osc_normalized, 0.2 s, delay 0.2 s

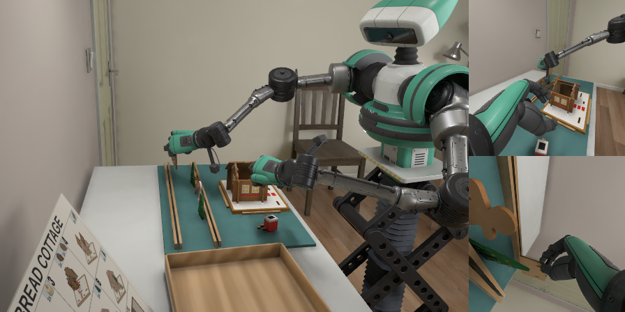R 691 -234 928, 8 -88 -46, 100 10 0, 0, tips 15 41 125, 24 55 126, 6 56 125, -9 41 57, -21 40 52. L 467 140 967, -26 -65 -72, -71 63 -31, 42, tips 15 -18 124, 24 -76 125, 7 -76 125, -10 -40 66, -22 -39 59. Base. Camera 788 1154 1387, -20 -93 -32, -98 20 5

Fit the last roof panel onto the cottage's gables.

[0.000, 0.000, 0.000, 0.000, 0.000, 0.000, 1.00, 0.000, 0.000, 0.000, 0.000, 0.000, 0.000, 0.000, 0.000, 0.000, 0.000, 0.000, 0.000, -0.003, 0.008, -0.005, 0.001, -0.009, -0.002, 0.014, 0.000, 0.014, 0.16, 0.000, -0.016, 0.000, 0.000, 0.013, 0.000, 0.000, 0.016, 0.000, 0.000, 0.000, 0.000, 0.000, 0.000, 0.000, 0.000, 0.000, 0.000]
